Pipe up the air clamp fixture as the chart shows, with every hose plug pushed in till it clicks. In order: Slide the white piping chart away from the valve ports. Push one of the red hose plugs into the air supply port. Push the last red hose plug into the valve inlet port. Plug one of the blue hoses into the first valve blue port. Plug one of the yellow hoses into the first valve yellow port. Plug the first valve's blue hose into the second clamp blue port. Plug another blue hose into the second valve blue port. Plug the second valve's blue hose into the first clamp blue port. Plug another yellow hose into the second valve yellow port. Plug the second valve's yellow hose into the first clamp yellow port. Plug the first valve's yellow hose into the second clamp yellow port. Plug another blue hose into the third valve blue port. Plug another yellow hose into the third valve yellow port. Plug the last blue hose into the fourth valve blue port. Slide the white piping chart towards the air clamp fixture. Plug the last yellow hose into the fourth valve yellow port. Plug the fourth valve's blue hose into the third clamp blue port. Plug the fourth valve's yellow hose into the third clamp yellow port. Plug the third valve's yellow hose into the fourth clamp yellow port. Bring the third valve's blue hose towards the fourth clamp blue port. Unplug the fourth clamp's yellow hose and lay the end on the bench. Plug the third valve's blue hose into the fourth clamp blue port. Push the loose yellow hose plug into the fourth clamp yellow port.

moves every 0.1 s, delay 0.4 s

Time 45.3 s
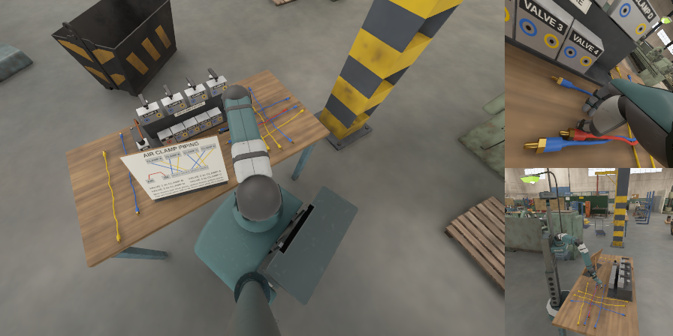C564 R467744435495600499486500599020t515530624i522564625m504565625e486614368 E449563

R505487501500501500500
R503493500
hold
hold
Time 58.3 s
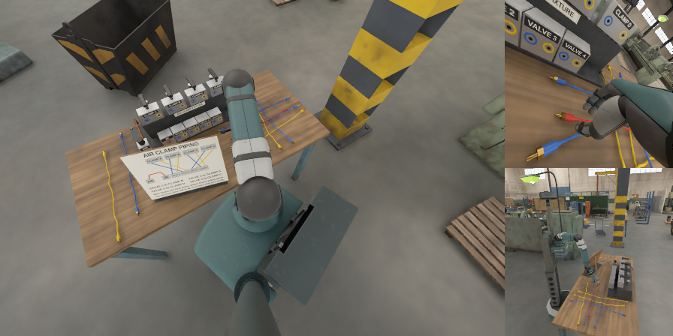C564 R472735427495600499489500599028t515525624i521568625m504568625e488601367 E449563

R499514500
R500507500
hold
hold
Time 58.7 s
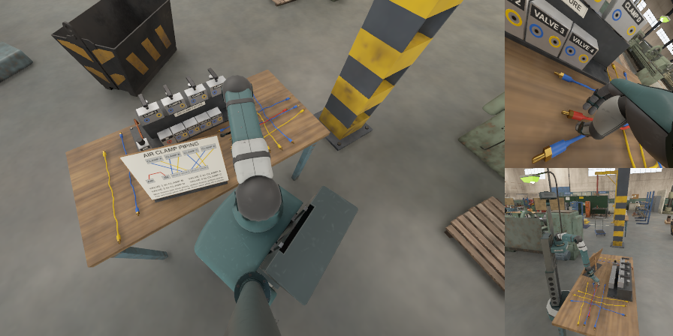C564 R470744427495600499487501599028t515525624i521568625m504568625e487609368 E449563

R500502499t500505500i500495500m500496501
hold
Rt500505500i500494500m500496500
Rt500504500i500494500m500495500
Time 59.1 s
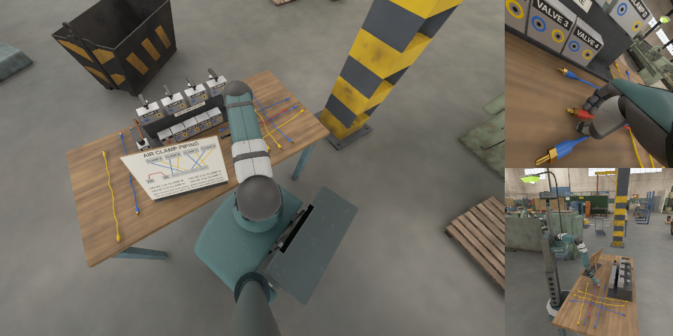C564 R470745427495600499487500599028t515525624i521568625m504567625e487611368 E449563

Rt500504500i500495500m500495500
Ri500494500
Rt500499500i500494500m500496500
Ri500499499m500495500
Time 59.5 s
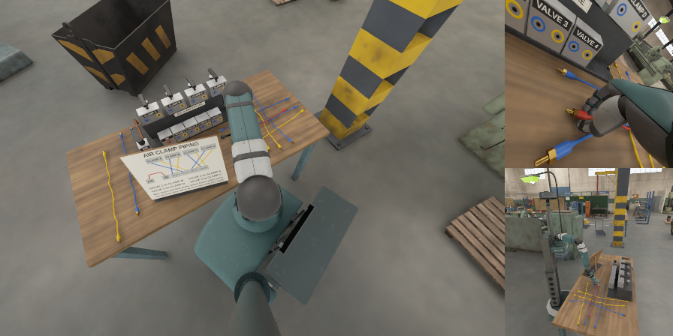C564 R470745427495600500487500599017t515530624i521562626m504563625e487611368 E449563

Ri500500499m500495500
Rm500495500
Rt501510498i499492498m500498499
Rt502519495i499487496m500496498
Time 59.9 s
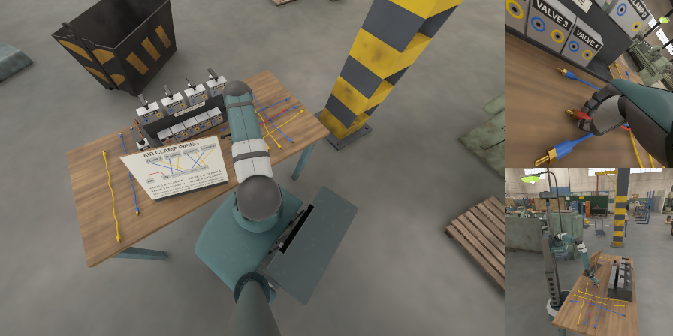C564 R470745427495600499487500599014t515529625i521557626m504559625e487611368 E449563

R500501498t502525491i499483494m500494496
R500494498t502524491i499483493
R500485499m501493497
R501473501
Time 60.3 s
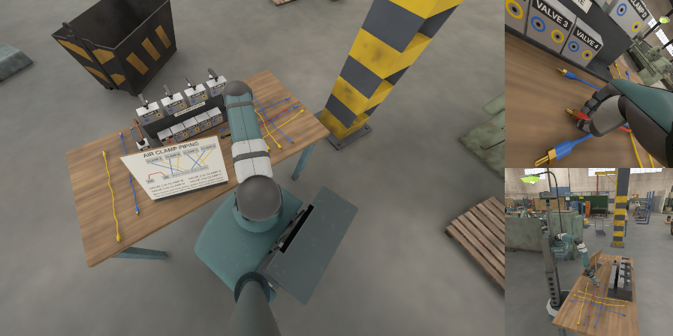C564 R470745427495600499487500599010t515531624i521556625m504557625e487611368 E449563

R504463502t503523492
R507453505500501500500
R510446507501502500500
R513442510501503500500
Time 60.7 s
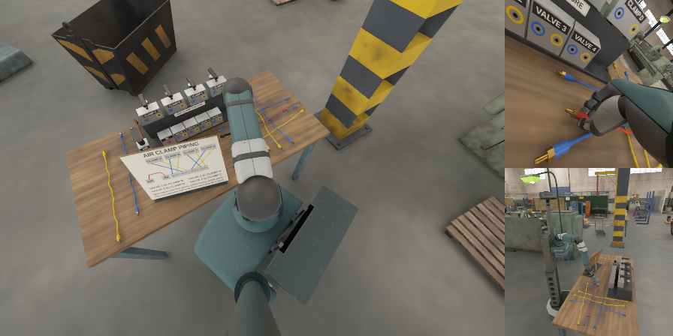C564 R470739427495600499487500599009t515532624i522556626m504557625e487605368 E449563

R516441511501503500500
R517441512501503500500
R517441512500503500500
R517441512500503500500
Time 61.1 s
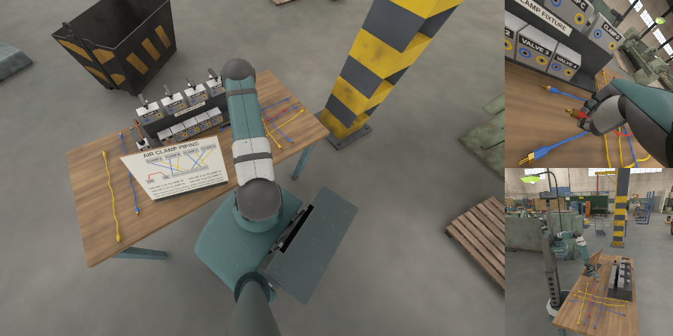C564 R474718430495600501490499599009t515532624i522556626m505557625e490586364 E449563

R517441512501503500500
R516441511501503500500
R516441510501503500500
R515440510501502500500
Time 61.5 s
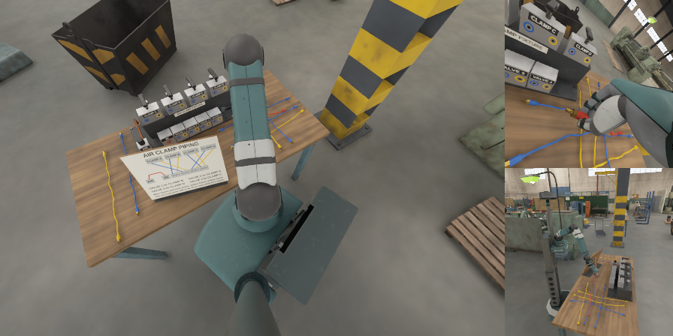C564 R481693435495600502494498600009t515532624i522556626m505557625e495568356 E449563

R514440510501502500500
R514441509501502500500
R513445509501502500500
R512450508501502500500
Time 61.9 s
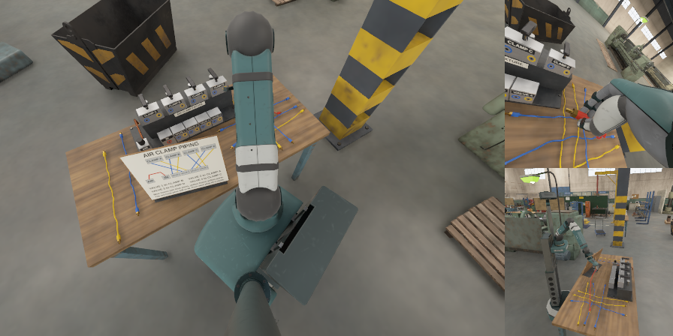C564 R487669439495600504499495600009t515532624i522556626m505557625e499555346 E449563

R510456507
R509464506501501499500
R508471505
R506478504
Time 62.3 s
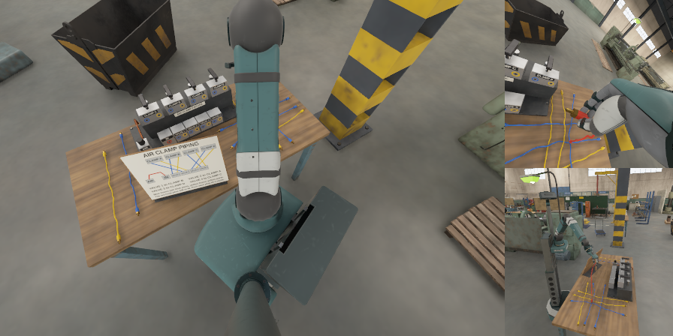C564 R493643443495600506502494600009t515532624i522556626m505557625e501546337 E449563

R504484502500501500500
R502492501
hold
hold
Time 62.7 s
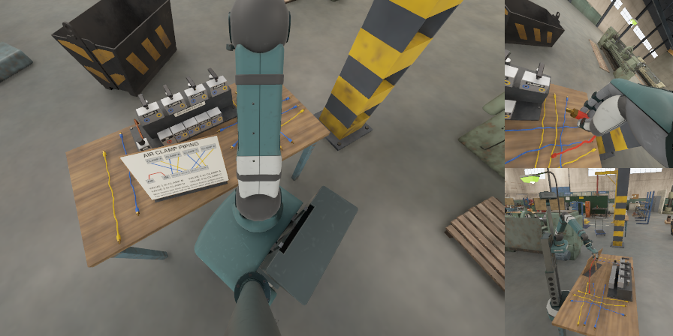C564 R495633445496600507503493600009t515532624i522556626m505557625e502543333 E449563

R500500500
hold
hold
hold
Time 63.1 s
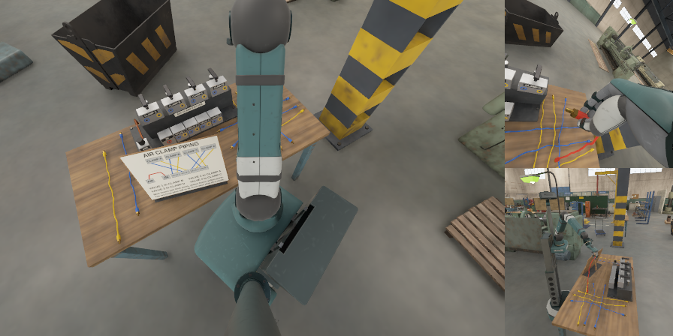C564 R496631445495600507503493600009t515532624i522556626m505557625e503543333 E449563

hold
hold
hold
hold
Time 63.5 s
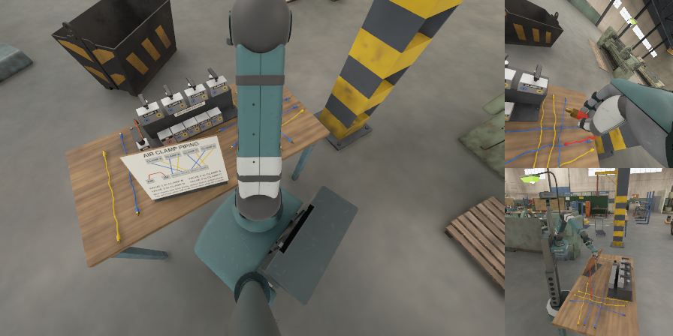C564 R496631445495600507503493600009t515532624i522556626m505557625e503543333 E449563

hold
hold
hold
hold
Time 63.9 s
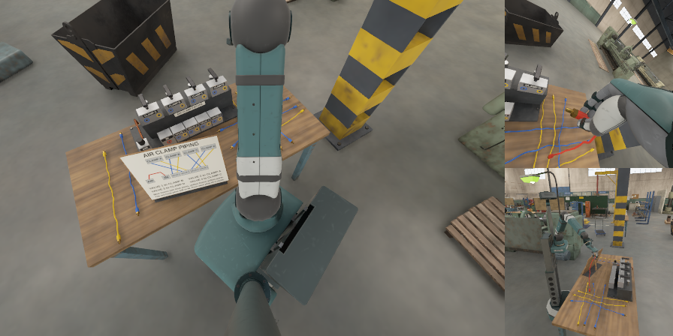C564 R496631445495600507503493600009t515532624i522556626m505557625e503543333 E449563

hold
hold
hold
hold
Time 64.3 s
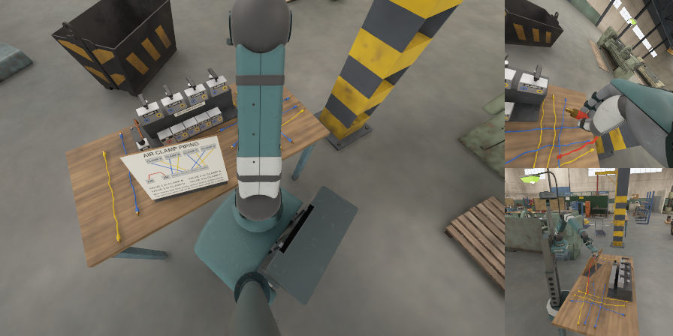C564 R496631445495600507503493600009t515532624i522556626m505557625e503543333 E449563

hold
hold
hold
hold
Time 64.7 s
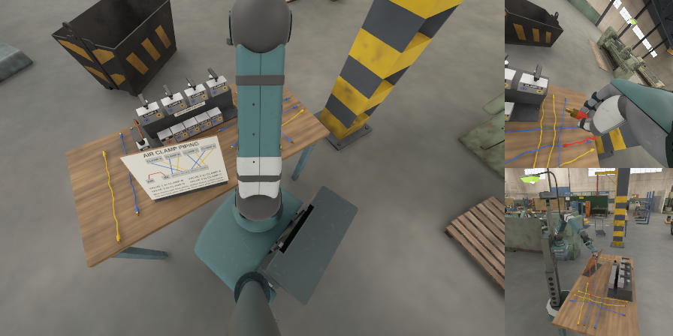C564 R496631445495600507503493600009t515532624i522556626m505557625e503543333 E449563

hold
hold
hold
hold
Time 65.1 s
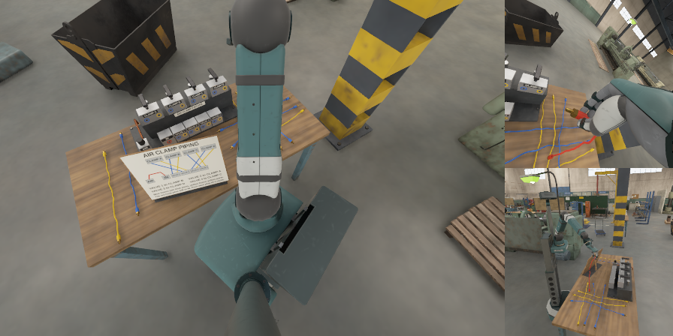C564 R496631445495600507503493600009t515532624i522556626m505557625e503543333 E449563

hold
hold
hold
hold
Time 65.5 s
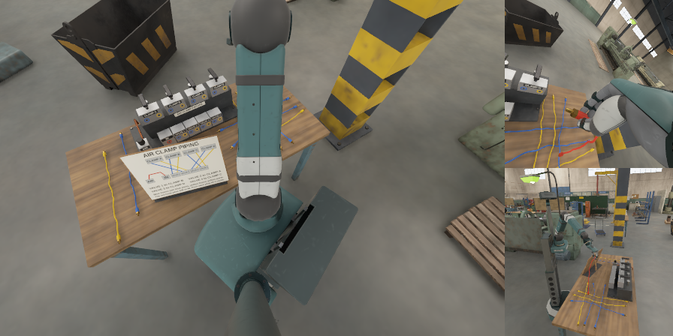C564 R496631445495600507503493600009t515532624i522556626m505557625e503543333 E449563

hold
hold
hold
hold
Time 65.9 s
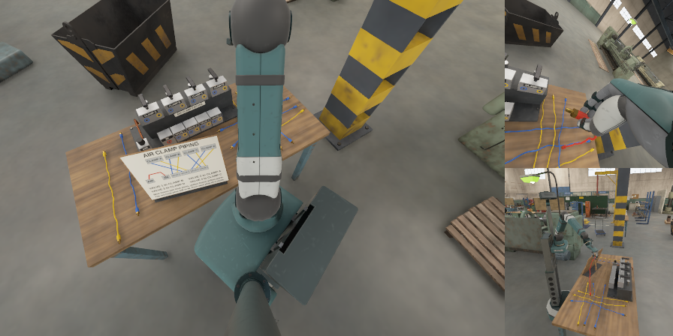C564 R496631445495600507503493600009t515532624i522556626m505557625e503543333 E449563

hold
hold
hold
hold
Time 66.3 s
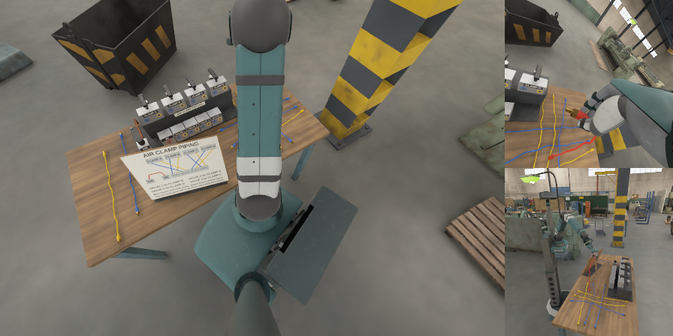C564 R496631445495600507503493600009t515532624i522556626m505557625e503543333 E449563

hold
hold
hold
hold
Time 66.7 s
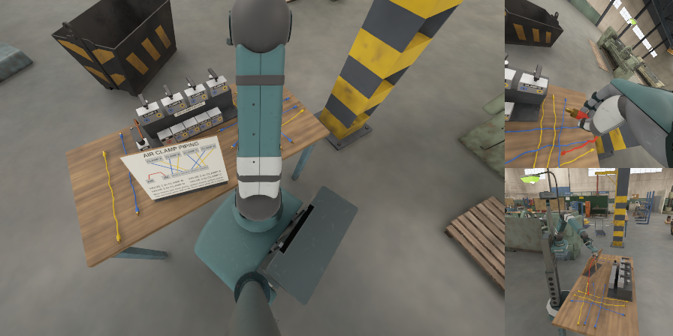C564 R496631445495600507503493600009t515532624i522556626m505557625e503543333 E449563

hold
hold
hold
hold
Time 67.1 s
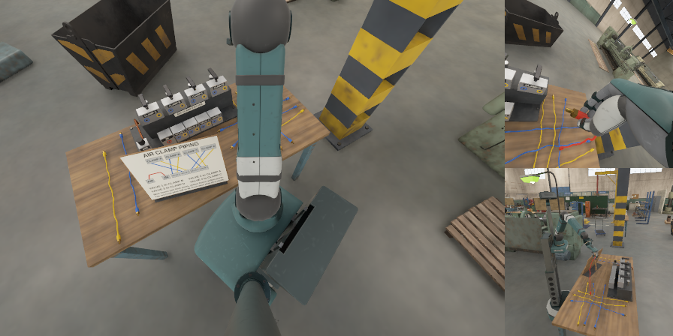C564 R496631445495600507503493600009t515532624i522556626m505557625e503543333 E449563

hold
hold
hold
hold
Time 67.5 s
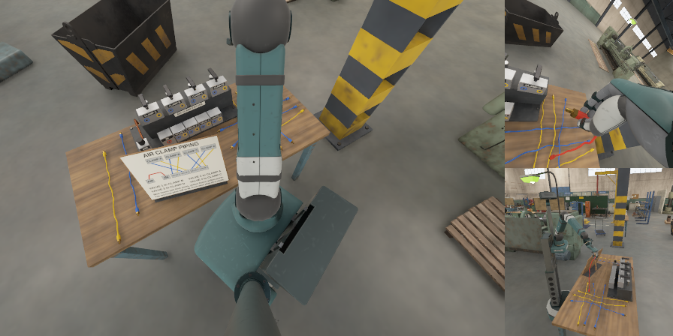C564 R496631445495600507503493600009t515532624i522556626m505557625e503543333 E449563

hold
hold
hold
hold
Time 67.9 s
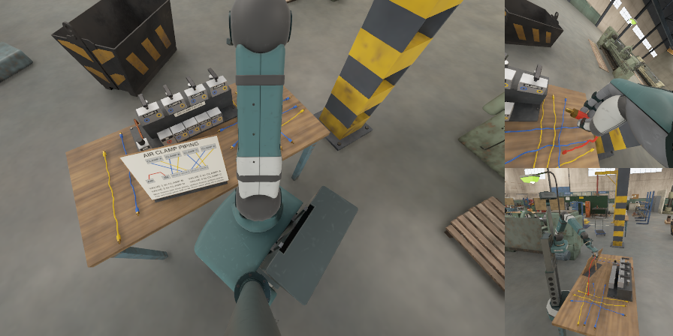C564 R496631445495600507503493600009t515532624i522556626m505557625e503543333 E449563

hold
hold
hold
hold
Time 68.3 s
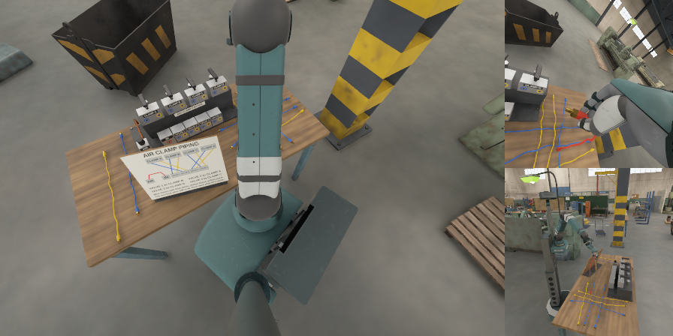C564 R496631445495600507503493600009t515532624i522556626m505557625e503543333 E449563

hold
hold
hold
hold
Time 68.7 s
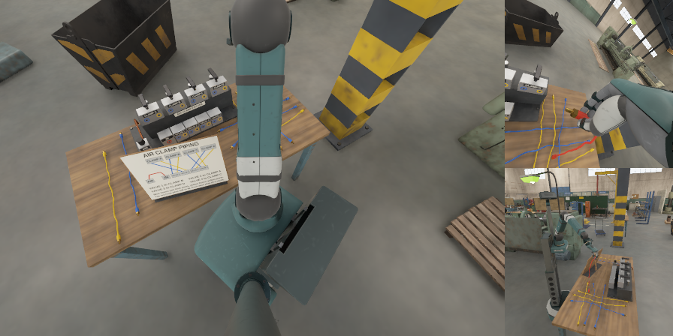C564 R496631445495600507503493600009t515532624i522556626m505557625e503543333 E449563

hold
hold
hold
hold
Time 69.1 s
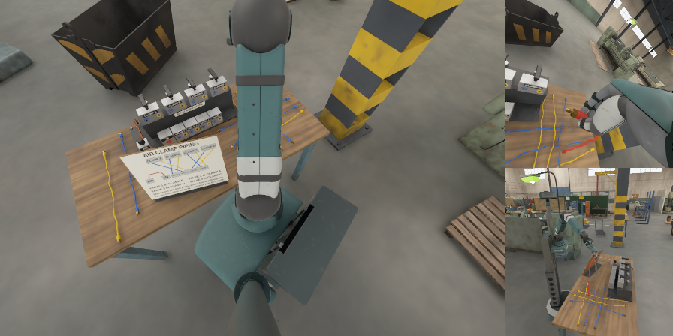C564 R496631445495600507503493600009t515532624i522556626m505557625e503543333 E449563

hold
hold
hold
hold
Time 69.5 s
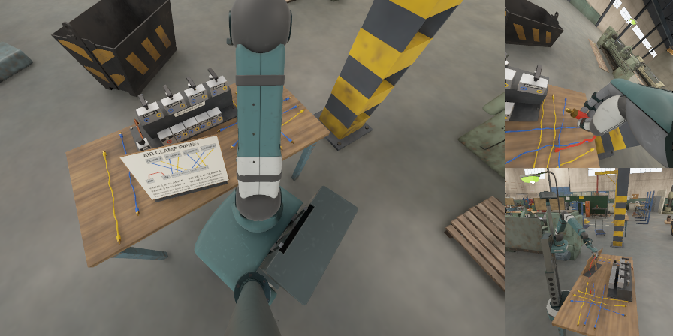C564 R496631445495600507503493600009t515532624i522556626m505557625e503543333 E449563

hold
hold
hold
hold
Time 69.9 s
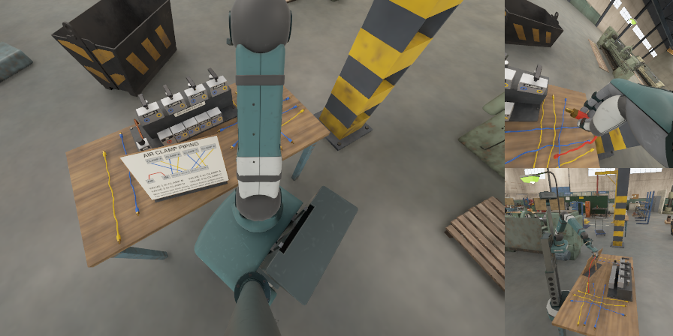C564 R496631445495600507503493600009t515532624i522556626m505557625e503543333 E449563

hold
hold
hold
hold
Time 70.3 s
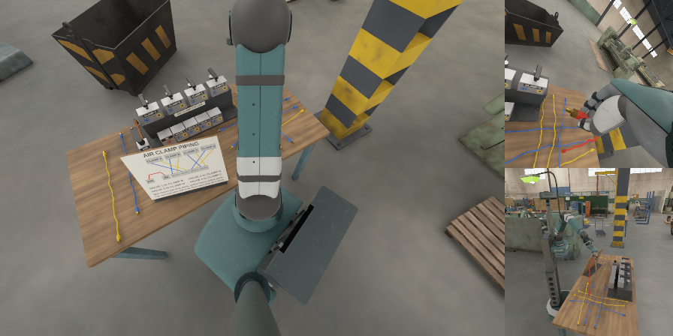C564 R496631445495600507503493600009t515532624i522556626m505557625e503543333 E449563

hold
hold
hold
hold
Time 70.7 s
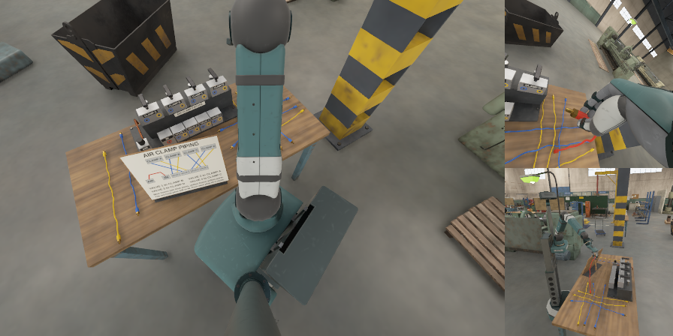C564 R496631445495600507503493600009t515532624i522556626m505557625e503543333 E449563

hold
hold
hold
hold
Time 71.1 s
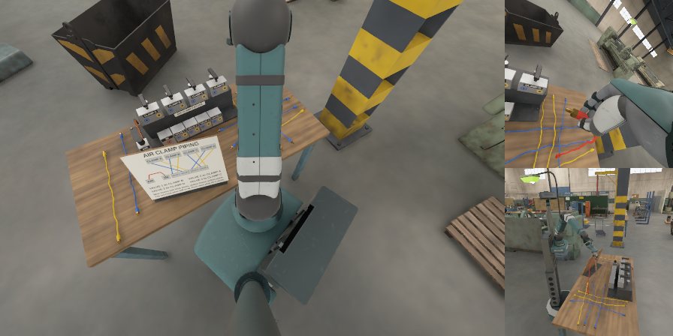C564 R496631445495600507503493600009t515532624i522556626m505557625e503543333 E449563

hold
hold
hold
hold
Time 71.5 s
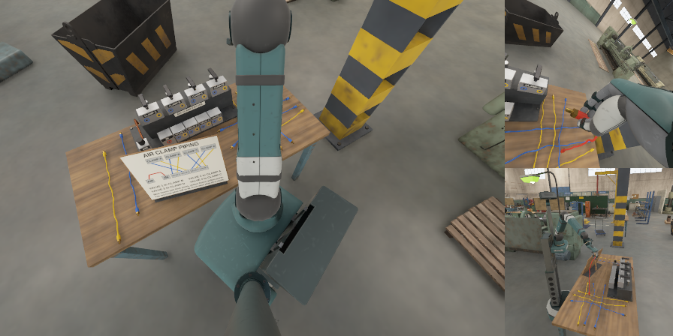C564 R496631445495600507503493600009t515532624i522556626m505557625e503543333 E449563

hold
hold
hold
hold
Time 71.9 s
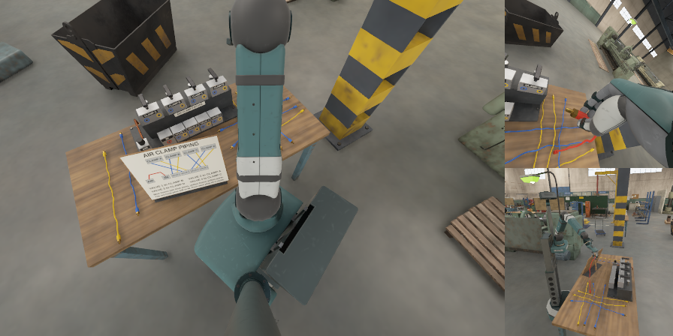C564 R496631445495600507503493600009t515532624i522556626m505557625e503543333 E449563

hold
hold
hold
hold
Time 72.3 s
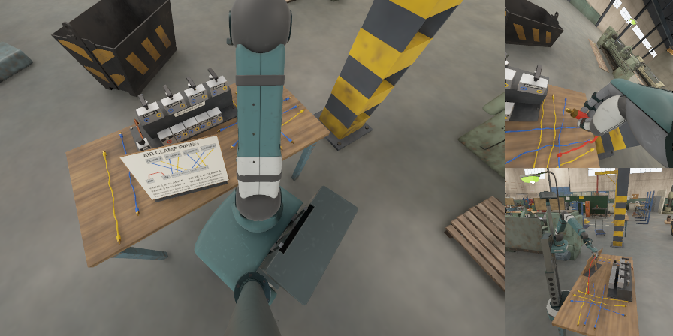C564 R496631445495600507503493600009t515532624i522556626m505557625e503543333 E449563

hold
hold
hold
hold
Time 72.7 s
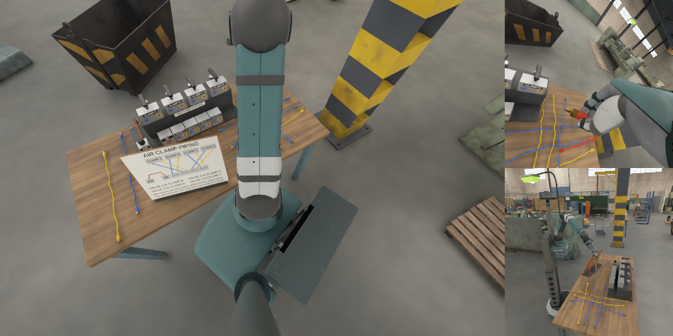C564 R496631445495600507503493600009t515532624i522556626m505557625e503543333 E449563

hold
hold
hold
hold
